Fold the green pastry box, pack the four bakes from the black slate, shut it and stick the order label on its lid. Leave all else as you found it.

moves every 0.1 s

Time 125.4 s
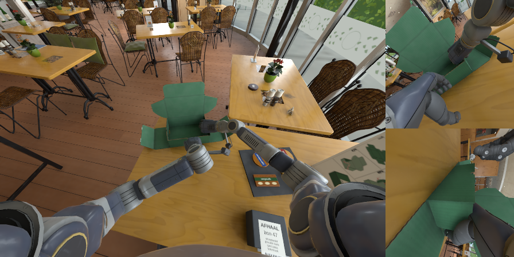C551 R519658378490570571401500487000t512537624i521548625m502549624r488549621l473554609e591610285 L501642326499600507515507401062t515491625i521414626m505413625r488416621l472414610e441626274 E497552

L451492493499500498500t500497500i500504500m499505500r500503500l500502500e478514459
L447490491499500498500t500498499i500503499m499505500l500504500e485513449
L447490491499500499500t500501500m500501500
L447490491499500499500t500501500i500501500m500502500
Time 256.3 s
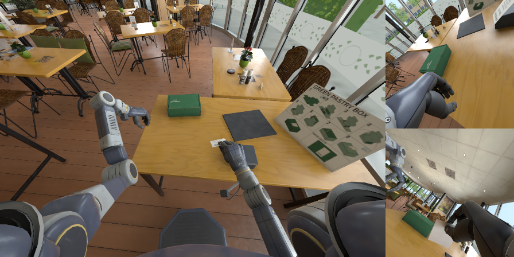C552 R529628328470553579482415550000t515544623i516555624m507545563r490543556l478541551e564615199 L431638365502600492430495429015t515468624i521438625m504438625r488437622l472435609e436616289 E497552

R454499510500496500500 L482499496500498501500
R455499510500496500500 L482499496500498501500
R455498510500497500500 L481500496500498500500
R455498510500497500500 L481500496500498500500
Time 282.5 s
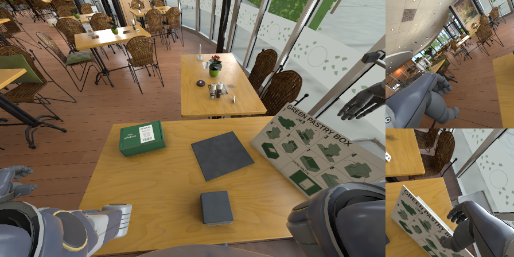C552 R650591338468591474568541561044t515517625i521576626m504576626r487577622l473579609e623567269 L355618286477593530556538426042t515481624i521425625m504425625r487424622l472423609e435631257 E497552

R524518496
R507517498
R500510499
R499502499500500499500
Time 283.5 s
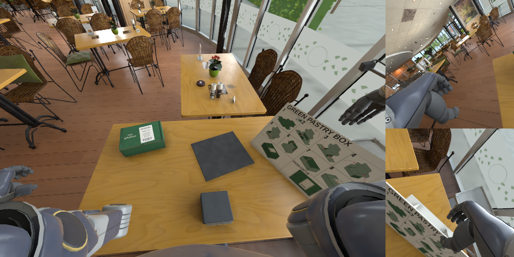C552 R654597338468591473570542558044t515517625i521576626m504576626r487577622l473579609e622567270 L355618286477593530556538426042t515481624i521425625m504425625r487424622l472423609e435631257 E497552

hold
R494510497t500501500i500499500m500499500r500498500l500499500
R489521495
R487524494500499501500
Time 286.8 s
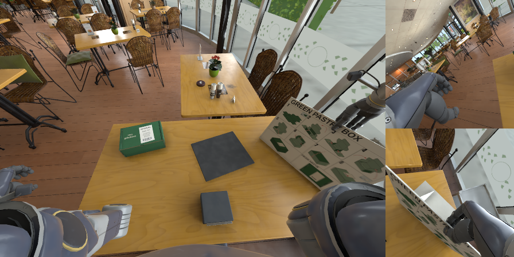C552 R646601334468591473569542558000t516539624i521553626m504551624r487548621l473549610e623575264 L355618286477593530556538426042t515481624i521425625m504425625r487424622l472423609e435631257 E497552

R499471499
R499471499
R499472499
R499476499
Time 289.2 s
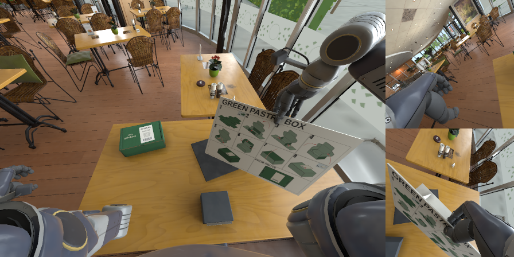C552 R567580324487591460528542586000t515539624i521553626m504551625r487548621l473549610e622545268 L355618286477593530556538426042t515481624i521425625m504425625r487424622l472423609e435631257 E497552

R441499492499487500500e483509548
R441498491500488501500e477510550
R442498491500488501500e471507550
R442499491500488500500
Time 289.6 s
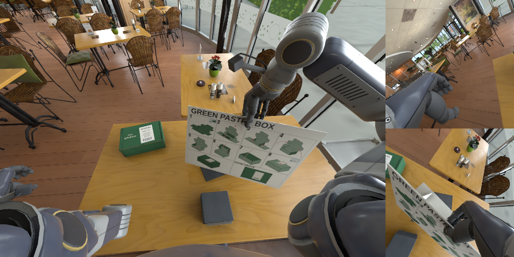C552 R541580320495591458510542590000t515539624i521553626m504551625r487548621l473549610e612548289 L355618286477593530556538426042t515481624i521425625m504425625r487424622l472423609e435631257 E497552

R441499490500489500500
R441499490500490501500e459482535
R442499491500490501500e457480530
R443498490500490500500e452484529
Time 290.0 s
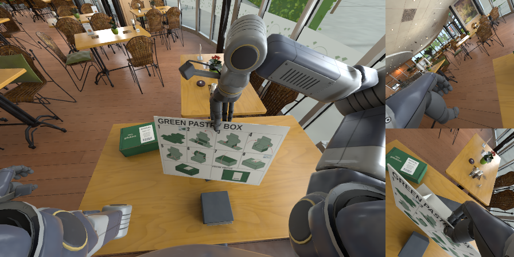C552 R515580316503591458496542591000t515539624i521553626m504551625r487548621l473549610e594541306 L355618286477593530556538426042t515481624i521425625m504425625r487424622l472423609e435631257 E497552

R443499490500490501500e447491527
R442500490500491501500e446494523
R443500490500492501500e445493517
R443501489500493501500e444494512
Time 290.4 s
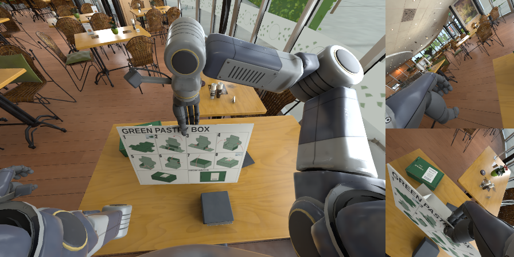C552 R490580312508591458483543589000t515539624i521553626m504551625r487548621l473549610e570537316 L355618286477593530556538426042t515481624i521425625m504425625r487424622l472423609e435631257 E497552

R444502489500495500500e443497508
R444503489500497500500e443499504
R444505488500497501500e444501499
R445508488500497501500e446503495
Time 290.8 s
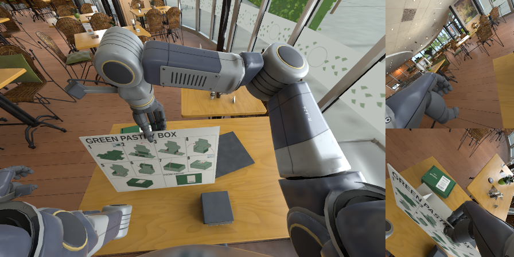C552 R464583307511590458478543588000t515539624i521553626m504551625r487548621l473549610e545537318 L355619286477593530556538426042t515481624i521425625m504425625r487424622l472423609e436631257 E497552

R449514486e449508492
R453521484501499501500e453511490
R460527483e460515490
R469529484t499520492m501498499e469515491
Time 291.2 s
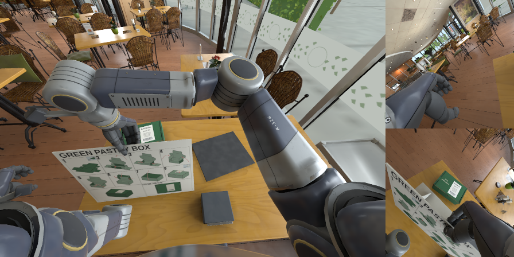C552 R444593301512590459477543587000t515539624i521553626m504551625r487548621l473549610e524541314 L355619286477593530556538427042t515481624i521425625m504425625r487424622l472423609e436631257 E497552

R481525489
R491519494
R497516497
R500516499
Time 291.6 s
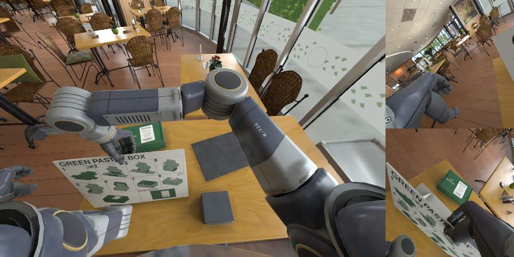C552 R439603298511591459477542588000t515539624i521553626m504552625r487548622l473549610e518547312 L355619286477593530556538426042t515481624i521425625m504425625r487424622l472423609e436631257 E497552

R501514505
R501512512
R501509517
R501508519
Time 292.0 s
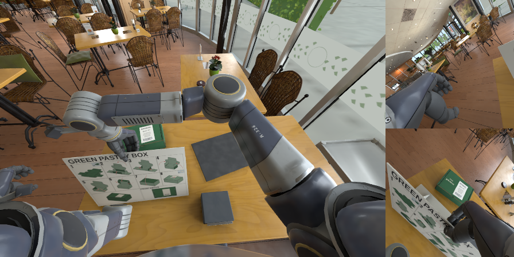C552 R439608305511591459477542588000t515539624i521553626m504552625r487549622l473549610e518550313 L355619286477593530556538426042t515481624i521425625m504425625r487424622l472423609e436631257 E497552

R501508519
R501508518
R501508516
R501506513
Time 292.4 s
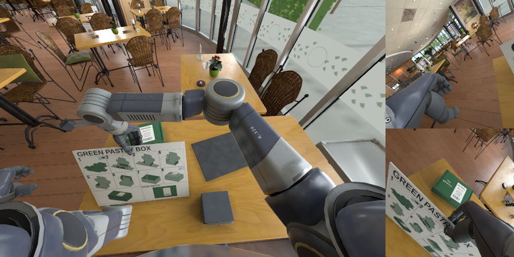C552 R439612313511591459477543587000t515540624i521553626m504552625r487549622l473549610e519553314 L355619286477593530556538426042t515481624i521425625m504425625r487424622l472423609e436631257 E497552

R501503508
Rt500519492r501495498
hold
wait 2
Rt500515494i500490496m500499499r501497498
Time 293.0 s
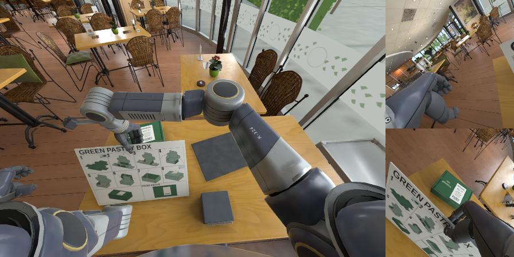C552 R439612314511591459477542587000t515538624i521552626m504551625r487548622l473549610e519554314 L355619286477593530556538426042t515481624i521425625m504425625r487424622l472423609e436631257 E497552

Rt500505498i500497499m500499500r500499500
Rt500499500i500501500m500501500r500501500l500501500
Rt500499500i499503500m500503500r500503500l500503500
Rt500498500i500504500m500504500r500504500l500504500
Rt500497499i500505500m500505500r500505500l500505500
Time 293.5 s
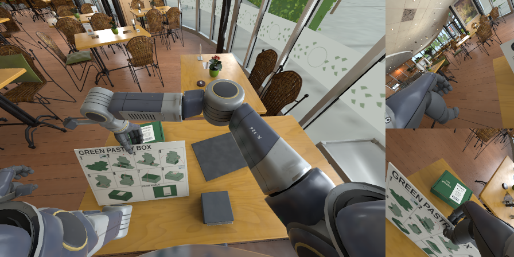C552 R439613314511591459477542588005t516535625i521555626m504555625r487552622l473553609e519554314 L355619286477593530556538426042t515481624i521425625m504425625r487424622l472423609e436631257 E497552

Rt499489499i500513499m500512500r500512500l499517500
Rt499485499i500513499m500513500r500518500l500517500
Rt500491500i500510500r500513500
Rt500498500r500507500l500506500
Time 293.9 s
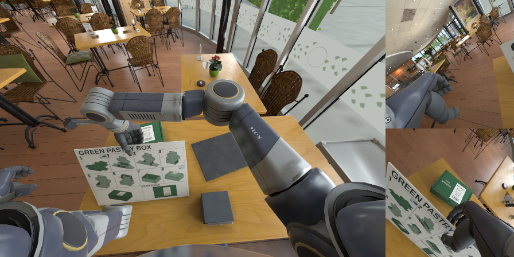C552 R439613314511591459477542588031t515522624i521569625m504568625r487568622l473570609e519554314 L355619286477593530556538426042t515481624i521425625m504425625r487424622l472423609e436631257 E497552

R501498499t500499500i500504500m500505500r500505500l500505500
R500490503t500496500i500506500m500507500r500507500l500507500
R500481509
R500475512
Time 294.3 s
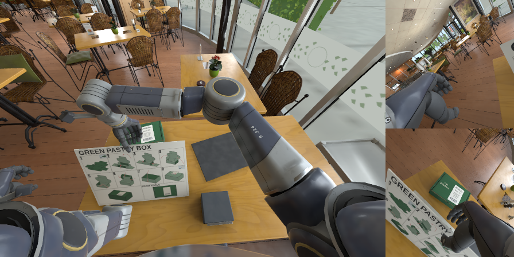C552 R438609316511591459477542588039t515520624i521574625m504574625r487575622l472576610e519552313 L355619286477593530556538426042t515481624i521425625m504425625r487424622l472423609e436631257 E497552

R500471514
R502466518
R508462520t500496500i500504500m500504500r501504500l500504500e501479497
R525470516t500487500i500512500m500512500r501512500l500513499
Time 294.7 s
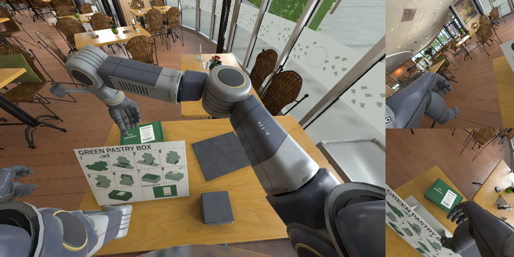C552 R441592325511591459477542588046t515517624i521577625m504577625r488578622l472580610e519545312 L356618286477593530556538426042t515481624i521425625m504425625r487424622l472423609e436631257 E497552

R543482512t500485500i500515500m500515500r500515500
R553490509
R555493506e550496513
R551494504e547495508
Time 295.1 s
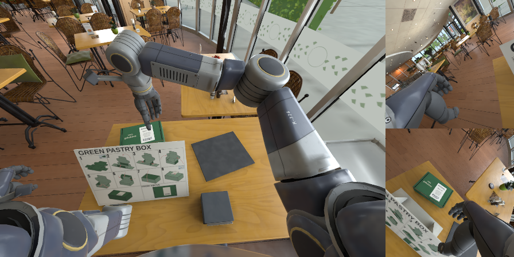C552 R463588329510591460477542588072t515504624i521590625m504591625r487591622l472590609e539543318 L355618286477593530556538426042t515481624i521425625m504425625r487424622l472423609e435631257 E497552

R545495503l500501500e542497504
R535497503e532499501
R524497502l500502500
R513498501
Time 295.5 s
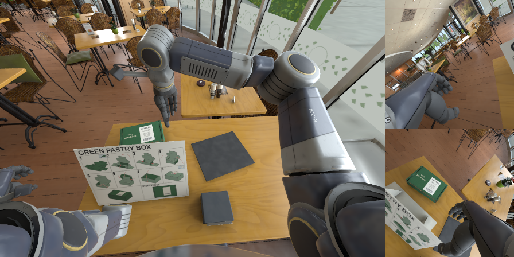C552 R476586331510591459477542588073t515503624i521591625m504591625r487591622l472592608e554541320 L355618286477593530556538426042t515481624i521425625m504425625r487424622l472423609e435631257 E497552

hold
hold
Rl500502499
hold
hold
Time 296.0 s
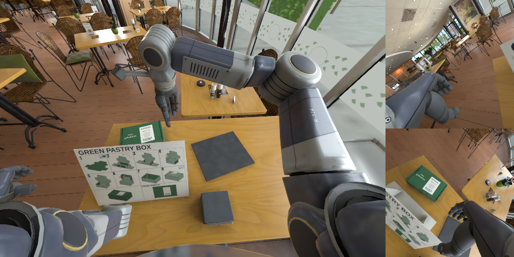C552 R477586331511591459477542588073t515503624i521591625m504591625r487591622l473589609e555541320 L355618286477593530556538426042t515481624i521425625m504425625r487424622l472423609e435631257 E497552

R502500499
R503500499
hold
hold
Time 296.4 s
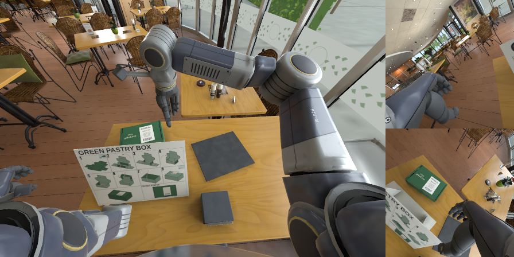C552 R477587331511591459477542588073t515503624i521591625m504591625r487591622l473589609e556541320 L355618286477593530556538426042t515481624i521425625m504425625r487424622l472423609e435631257 E497552

hold
hold
hold
hold
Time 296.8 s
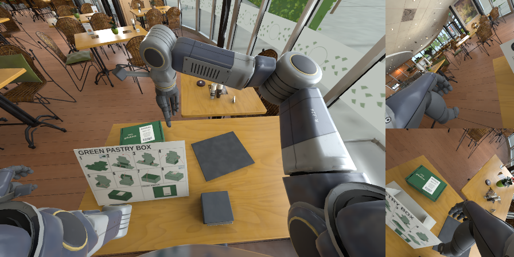C552 R477587331511591459477542588073t515503624i521591625m504591625r487591622l473589609e556541320 L355618286477593530556538426042t515481624i521425625m504425625r487424622l472423609e435631257 E497552

hold
hold
hold
hold
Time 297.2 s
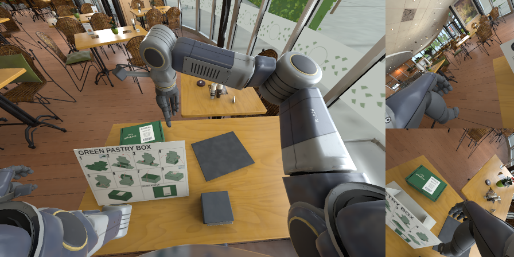C552 R477587331511591459477542588073t515503624i521591625m504591625r487591622l473589609e556541320 L355618286477593530556538426042t515481624i521425625m504425625r487424622l472423609e435631257 E497552

done
